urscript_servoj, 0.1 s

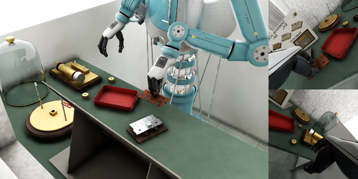R joints -2 13 -43 134 -22 -91 39, 322 -89 94, 0 0 -100, 100 0 0, 55, tips 15 12 124, 21 82 126, 4 82 125. L joints -17 28 -28 139 -22 -89 64, 292 232 66, 0 0 -100, -89 -46 0, 1, tips 15 -35 124, 16 -58 126, 6 -45 63. Torso joints 310. Base. Camera 713 887 617, -37 -73 -57, -89 46 -1
servoj([-0.0376, 0.2209, -0.7448, 2.3426, -0.3866, -1.5879, 0.6777]) # right
rq_move(110) # right
set_thumb([0.015, 0.012, 0.124]) # right
set_index([0.021, 0.082, 0.126]) # right
set_middle([0.004, 0.082, 0.125]) # right
servoj([-0.2892, 0.4968, -0.4863, 2.4313, -0.3861, -1.5479, 1.1154]) # left
rq_move(252) # left
set_thumb([0.015, -0.035, 0.124]) # left
set_index([0.016, -0.058, 0.126]) # left
set_middle([0.006, -0.045, 0.063]) # left
set_torso([0.310])
set_base([0.000, 0.000, 0.0000])

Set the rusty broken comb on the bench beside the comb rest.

servoj([-0.0383, 0.2214, -0.7453, 2.3408, -0.3878, -1.5857, 0.6788]) # right
rq_move(108) # right
set_thumb([0.015, 0.011, 0.124]) # right
set_index([0.021, 0.083, 0.126]) # right
servoj([-0.3417, 0.5596, -0.5009, 2.3456, -0.3824, -1.3763, 1.1514]) # left
rq_move(255) # left
set_thumb([0.019, -0.062, 0.113]) # left
set_index([0.021, -0.031, 0.114]) # left
set_base([0.000, 0.000, 0.0001])
